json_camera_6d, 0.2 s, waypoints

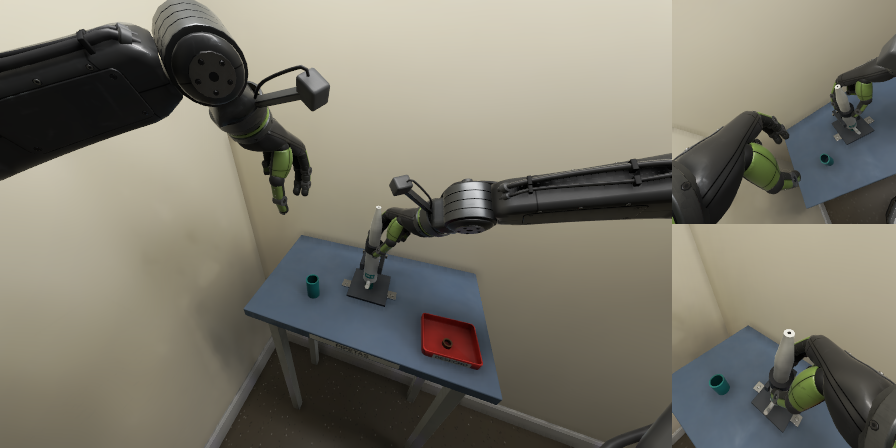R 89 49 511, -49 71 50, 2 -57 82, 33, tips 14 23 124, 23 70 126, 6 71 126, -10 41 57, -22 41 51. L -77 -48 395, 1 82 57, -29 54 -79, 52, tips 15 -13 124, 23 -80 125, 6 -80 125, -10 -40 66, -21 -39 59. Base. Camera 485, 0 -82 -57
{"right": {"position": [0.089, 0.049, 0.511], "rotation": [-0.870, -0.418, -0.262, 0.024, -0.566, 0.824], "gripper": 0.033, "thumb": [0.014, 0.023, 0.124], "index": [0.023, 0.070, 0.126], "middle": [0.006, 0.071, 0.126], "ring": [-0.010, 0.041, 0.057], "little": [-0.022, 0.041, 0.051]}, "left": {"position": [-0.077, -0.048, 0.395], "rotation": [0.956, 0.161, -0.246, -0.294, 0.542, -0.787], "gripper": 0.052, "thumb": [0.015, -0.013, 0.124], "index": [0.023, -0.080, 0.125], "middle": [0.006, -0.080, 0.125], "ring": [-0.010, -0.040, 0.066], "little": [-0.021, -0.039, 0.059]}, "base": [0.000, 0.000, 0.000]}

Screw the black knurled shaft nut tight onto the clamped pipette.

{"right": {"position": [0.090, 0.049, 0.511], "rotation": [-0.847, -0.518, -0.120, 0.222, -0.551, 0.805], "gripper": 0.017, "thumb": [0.017, 0.048, 0.116], "index": [0.023, 0.057, 0.122], "middle": [0.006, 0.056, 0.120], "ring": [-0.010, 0.043, 0.056], "little": [-0.022, 0.042, 0.050]}, "left": {"position": [-0.076, -0.048, 0.395], "rotation": [0.956, 0.161, -0.246, -0.294, 0.542, -0.787], "gripper": 0.052, "thumb": [0.015, -0.014, 0.124], "index": [0.023, -0.080, 0.125], "middle": [0.006, -0.080, 0.125], "ring": [-0.010, -0.040, 0.065], "little": [-0.021, -0.039, 0.059]}, "base": [0.000, 0.000, 0.000]}
